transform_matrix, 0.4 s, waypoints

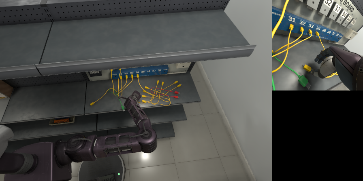R 368 -499 1109, 25 12 -96, 65 -76 7, 25, tips 13 20 104, 18 58 106, 4 59 105, -10 59 102, -23 60 92. Base. Camera -81 -396 2001, 48 -14 -87, -28 -96 -1
matrix: 0.719 0.650 0.246 0.368 0.643 -0.757 0.118 -0.499 0.263 0.073 -0.962 1.109; gripper: 0.025; thumb: 0.013 0.020 0.104; index: 0.018 0.058 0.106; middle: 0.004 0.059 0.105; ring: -0.010 0.059 0.102; little: -0.023 0.060 0.092
base: 0.000 0.000 0.000

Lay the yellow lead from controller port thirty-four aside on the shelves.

matrix: 0.712 0.663 0.232 0.385 0.655 -0.746 0.123 -0.489 0.254 0.064 -0.965 1.063; thumb: 0.012 0.020 0.104; ring: -0.010 0.058 0.103; little: -0.024 0.060 0.092
